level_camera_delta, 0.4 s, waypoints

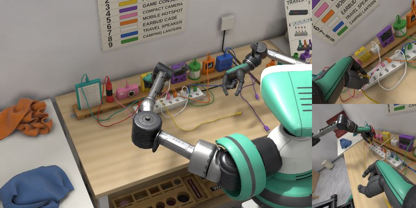R 318 1159 1346, -14 51 -85, -94 20 27, 14, tips 15 26 124, 15 67 125, 7 44 74, -10 40 66, -21 39 60. L 13 1202 1393, 3 100 0, 39 -1 -92, 0, tips 14 -37 125, 16 -56 126, 7 -45 63, -10 -42 56, -22 -41 51. Base. Camera 1324, 0 67 74, 100 -1 0

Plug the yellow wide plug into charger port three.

R504492504526480514501t500500500i500500501m499500499r500499499l500500500 L484528530501498502500t501488496i502511496m500500500r500501501l500500500 B500500500
